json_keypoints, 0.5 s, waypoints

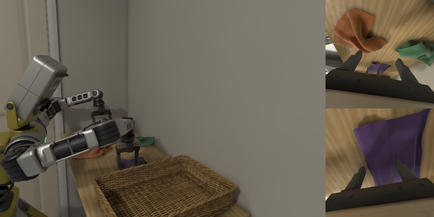R 471 -49 29, 1 -1 -100, 100 2 1, 78. L 417 295 134, 10 -46 -88, 99 13 4, 90. Base. Camera 181 -1028 532, 43 88 -21, 90 -43 4
{"right": {"points": [470.1, -48.3, 149.3, 421.9, -50.4, 28.9, 520.1, -48.2, 29.6]}, "left": {"points": [405.4, 350.1, 239.9, 471.4, 302.0, 136.3, 362.8, 288.1, 131.5]}, "base": [0.0, 0.0, 0.000]}

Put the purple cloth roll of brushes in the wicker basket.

{"right": {"points": [469.8, -48.3, 138.3, 421.6, -50.2, 17.9, 519.8, -48.0, 18.6]}, "left": {"points": [405.4, 350.2, 239.9, 471.4, 302.1, 136.3, 362.8, 288.2, 131.5]}}
